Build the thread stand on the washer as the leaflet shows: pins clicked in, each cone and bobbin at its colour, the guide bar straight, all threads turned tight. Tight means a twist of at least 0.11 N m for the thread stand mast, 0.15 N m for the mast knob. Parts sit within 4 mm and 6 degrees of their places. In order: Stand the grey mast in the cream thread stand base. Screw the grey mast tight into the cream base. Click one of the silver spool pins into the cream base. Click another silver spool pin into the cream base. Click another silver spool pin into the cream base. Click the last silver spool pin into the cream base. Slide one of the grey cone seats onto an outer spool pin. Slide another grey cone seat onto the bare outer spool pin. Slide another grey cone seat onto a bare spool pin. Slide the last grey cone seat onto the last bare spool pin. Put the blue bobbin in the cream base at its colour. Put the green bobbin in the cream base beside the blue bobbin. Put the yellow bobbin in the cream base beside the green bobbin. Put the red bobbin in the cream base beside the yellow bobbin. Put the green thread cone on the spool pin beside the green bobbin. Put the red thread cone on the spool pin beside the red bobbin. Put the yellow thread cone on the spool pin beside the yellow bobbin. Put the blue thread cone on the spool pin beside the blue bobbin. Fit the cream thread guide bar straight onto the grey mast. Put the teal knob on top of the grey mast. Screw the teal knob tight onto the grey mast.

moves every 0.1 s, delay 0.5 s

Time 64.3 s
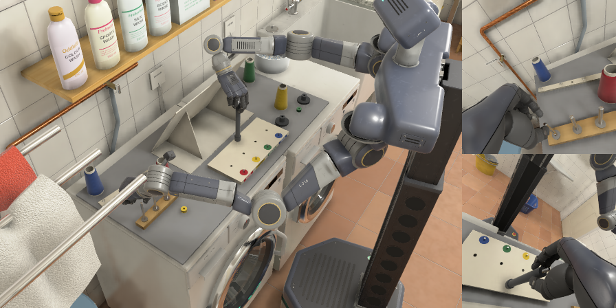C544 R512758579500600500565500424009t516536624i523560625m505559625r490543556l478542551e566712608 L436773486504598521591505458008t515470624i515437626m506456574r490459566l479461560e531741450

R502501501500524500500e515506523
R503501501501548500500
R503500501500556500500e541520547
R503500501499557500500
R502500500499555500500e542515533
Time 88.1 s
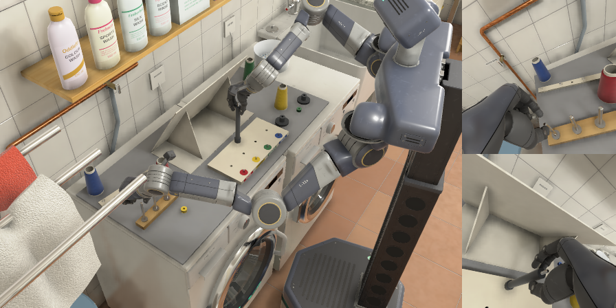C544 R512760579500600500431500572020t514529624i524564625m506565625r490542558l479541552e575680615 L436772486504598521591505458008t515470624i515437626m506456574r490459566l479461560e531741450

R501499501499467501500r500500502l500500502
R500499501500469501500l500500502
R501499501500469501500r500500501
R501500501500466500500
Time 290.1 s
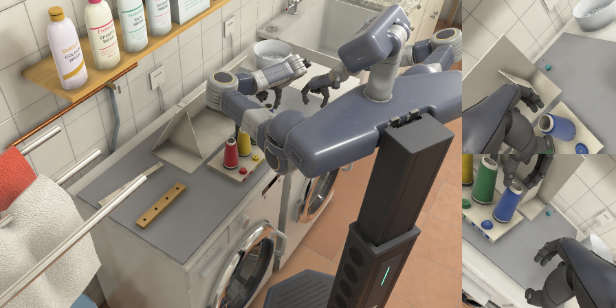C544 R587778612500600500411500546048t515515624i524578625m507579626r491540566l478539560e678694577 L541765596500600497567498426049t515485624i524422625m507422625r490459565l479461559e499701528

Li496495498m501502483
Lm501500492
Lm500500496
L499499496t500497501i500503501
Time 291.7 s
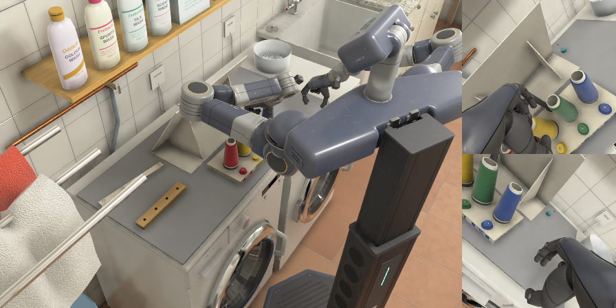C544 R587778612500600500411499546048t515515624i524578625m507579626r491540566l478539560e678695577 L529761565500600499569499428031t516486610i516424608m506456575r490460566l479461560e481697510

L449514477i500502500r500500499e498498440
L448516481i500501500r501500500e503502448
L447517484501499500500t500498500i500503499l500500499e505502454
L447517485t501500500i500499500r500500501l499500500e507502464
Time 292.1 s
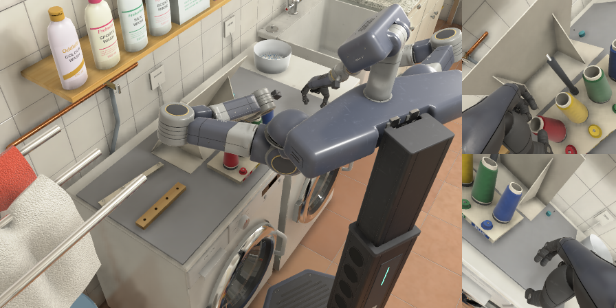C544 R587778612500600500411500546048t515515624i524578625m507579626r491540566l478539560e678694577 L509765549500600499570499429023t516480607i517428607m506456574r490460565l479461559e470696484

L447518486m500500501e506501472
L448519488e505504482
L448519489501499501500l501500500e503504489
L447519490
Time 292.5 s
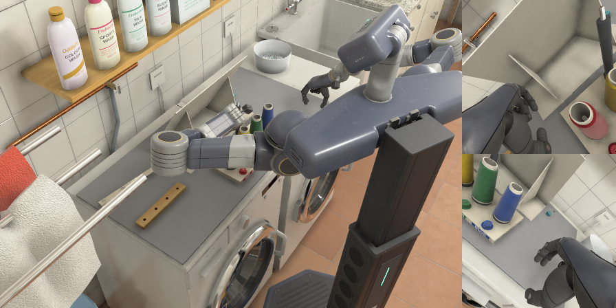C544 R587778612500600500411500546048t515515624i524578625m507579626r491540566l478539560e678694577 L486772539501600499571499429019t516477606i517430607m506456574r491460566l479461560e468696457

L447519491
L448520492
L448520493e495506515
L449520493e495506517
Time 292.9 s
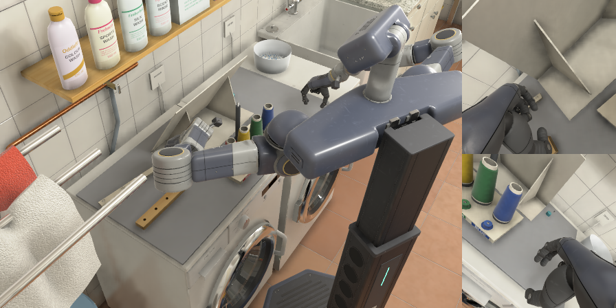C544 R587778612500600500411500546048t515515624i524578625m507579626r491540566l478539560e678695577 L462781534501600499571499430019t517477606i517429607m506456575r490460566l478461560e471697444

L458516495500499501500e496512514
L468512497e497514510
L480507497e498511508
L489504498
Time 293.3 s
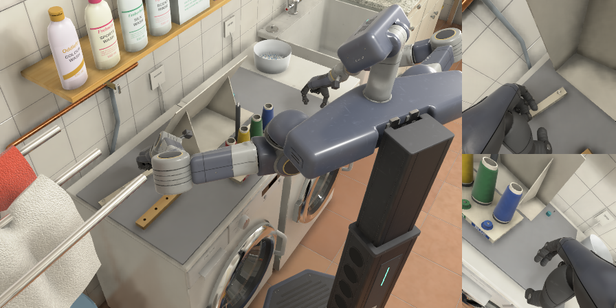C544 R587778612500600500411500546048t515515624i524578625m507579626r491540566l478539560e678694577 L438790530501600500571499430019t517477606i517429607m506456575r490460566l479461560e471699444

L495501499
hold
hold
hold
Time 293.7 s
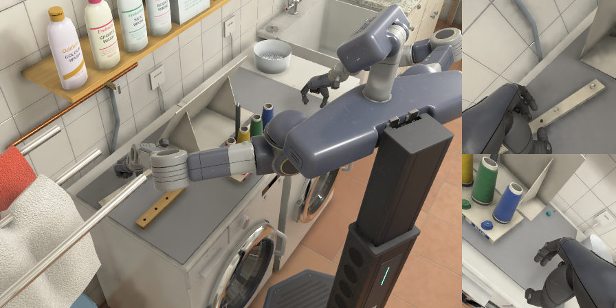C544 R587778612500600500411500546048t515515624i524578625m507579626r491540566l478539560e678694577 L420797528500600500572499431019t517477606i517429607m506456575r490460566l479461560e469704450

hold
L502499500
L502499501
L502499501
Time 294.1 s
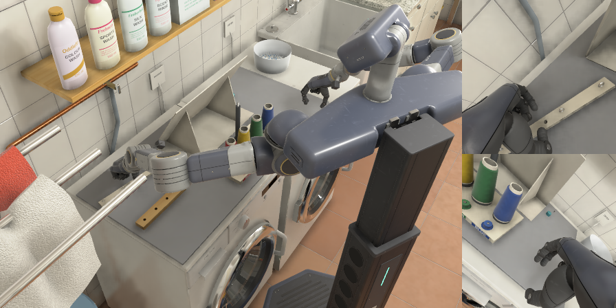C544 R587778612500600500411500546048t515515624i524578625m507579626r491540566l478539560e678694577 L418798528500600500572500431019t517477606i517429607m506456575r490460566l479461560e469706450

hold
hold
hold
L501502498501500500500
L501505498
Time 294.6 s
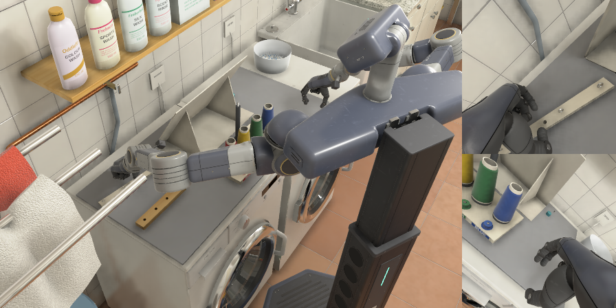C544 R587778612500600500411500546048t515515624i524578625m507579626r491540566l478539560e678694577 L418798528500600500572500431019t517477606i517429607m506456575r490460566l479461560e469706451

L500508498
L500510499
L501510500
L502508500
L501503499
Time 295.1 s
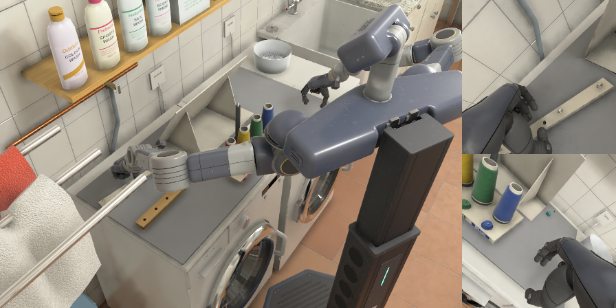C544 R587778612500600500411500546048t515515624i524578625m507579626r491540566l478539560e678694577 L419798528500600500572500431019t517477606i517429607m506456575r490460566l479461560e469706451

L501500499
hold
hold
Le500505500
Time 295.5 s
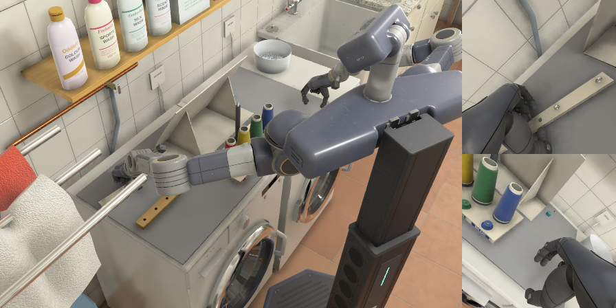C544 R587778612500600500411500546048t515515624i524578625m507579626r491540566l478539560e678694577 L418803528500600500572500431019t517477606i517429607m506456575r490460566l479461560e469710451

Le503516493
Le506527489
L501499499e509531488
Le510531491
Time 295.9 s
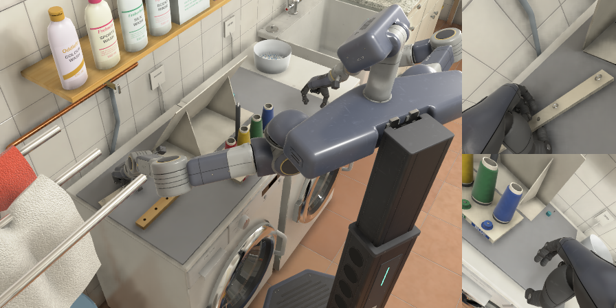C544 R587778612500600500411500546048t515515624i524578625m507579626r491540566l478539560e678694577 L418804528500600500572500431019t517477606i517429607m506456575r490460566l479461560e469711451

Le511531494
Le512532497
Le513532499
Le513531502
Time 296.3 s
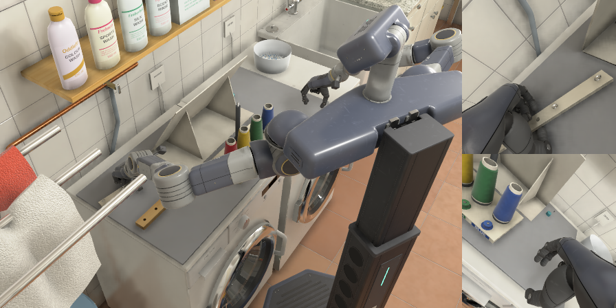C544 R587778612500600500411500546048t515515624i524578625m507579626r491540566l478539560e678695577 L419804528500600500572500431019t517477606i517429607m506456575r490460566l479461560e471717448

Le514529505
Le515528507
Le514525509
L501500499
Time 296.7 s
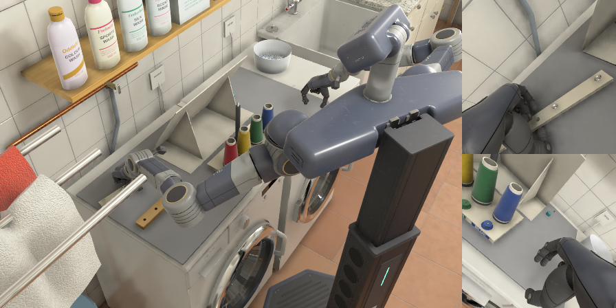C544 R587778612500600500411500546048t515515624i524578625m507579626r491540566l478539560e678694577 L418804528500600501572500431019t517477606i517429607m506456575r490460566l479461560e476731444

hold
hold
hold
R504499509500499500500 L501500500t500495500i500505500
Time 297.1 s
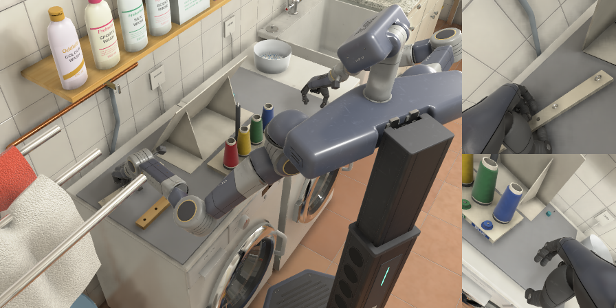C544 R587778612500600500411500546048t515515624i524578625m507579626r491540566l478539560e678694577 L418804528500600501572500431019t517477606i517429607m506456575r490460566l479461560e482744446

R508500521 L501501500
R511500531 Li500505500
R512500536 Lt500498500i500505500
R511500531 Li500505500
R508499521 Lt500498500i500505500
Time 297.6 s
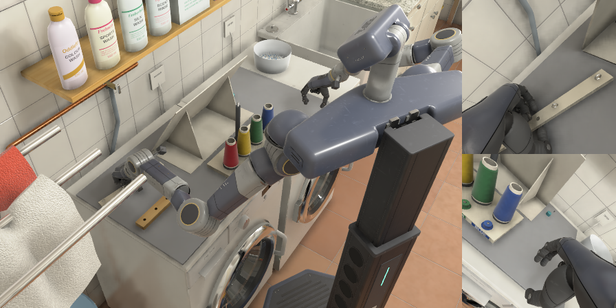C544 R587778612500600500411500546048t515515624i524578625m507579626r491540566l478539560e678694577 L418804528500600500572500431019t517477606i517430607m506456575r490460566l479461560e484747447

R505499513 Li500499500
R504499508 Lt500498499i500503498m500500499r500500499
R502499504 Lt500495498i501506497m500500497r500500497l500500498
Re496497503 L501498499t501493497i502509496
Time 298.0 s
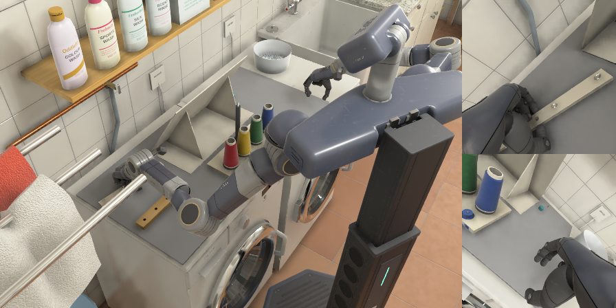C544 R591778626500600500411500546048t515515624i524578625m507579626r491540566l478539560e679702577 L418804528500600500572500431011t517472606i518436608m506456575r490460566l479461560e484748447

L501488500m500500497r500500497l501500497
L503476500t501492497i502510496m500500497r500500497
R501500498500500500500 L510464499500499500500m500500497r500500497l501499497
L519457499500497500500m500500497r500500497
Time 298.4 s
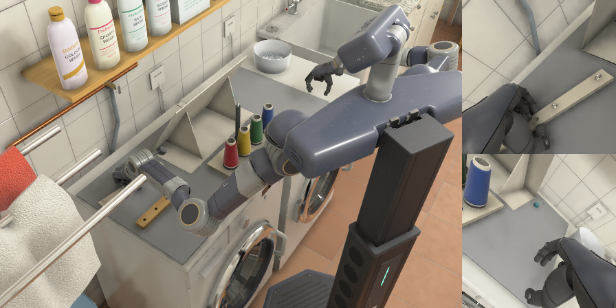C544 R593778632500600500411500545048t515515624i524578625m507579626r491540566l478539560e678706577 L419804528500600500572500431009t517471606i518437608m506456574r490460566l479461559e484748447

L529456500500496500500m500500497r500500497l500500498
R501499500 L538459500500496500500m500500497r500500497l500500498
R501499500 L543464501500495499500e499495492
L546467503499495499500m500500497r499499498l500499498e497494496
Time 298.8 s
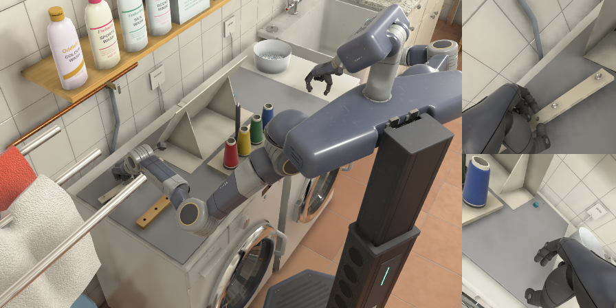C544 R593778632500600500411500545048t515515624i524578625m507579626r491540566l478539560e678705578 L420798528500600500572500431008t518470606i519438608m506456570r490460562l479461556e484746446

L548469504499496499500e496495502
L549471506500496499500e494495507
L549472508500496500500m500499499r500498499l500499499e490493513
L548472510499497500500e486491520
